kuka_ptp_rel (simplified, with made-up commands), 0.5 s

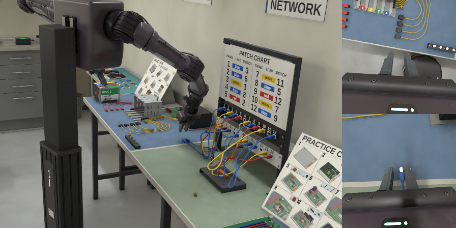R joints 54 27 -89 60 -41 2 40, 541 -82 70, 13 45 -88, 96 -28 0, 23. L joints 50 107 -89 143 -29 -27 96, 315 309 266, 42 -9 -90, -21 -98 0, 23. Torso joints 927. Base. Camera -872 -1470 805, 65 69 -31, 73 -68 4

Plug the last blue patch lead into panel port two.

R: PTP_REL {A1 -0.73, A2 -1.56, A3 -0.46, A4 -3.75, A5 0.95, A6 1.59, A7 -1.54}
L: PTP_REL {A1 0.01, A2 -0.06, A3 0.03, A4 -0.04, A5 -0.06, A6 0.00, A7 0.05}
